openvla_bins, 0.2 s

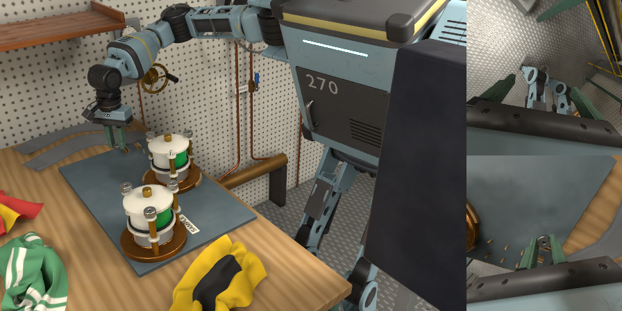R -350 -35 1317, 3 86 51, -96 -12 25, 24. L 389 254 1082, -24 75 62, -89 -43 18, 110. Base. Camera 1487, -3 -86 -51

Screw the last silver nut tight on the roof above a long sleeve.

131 102 108 128 114 120 45 128 128 128 128 128 128 255 128 128 128
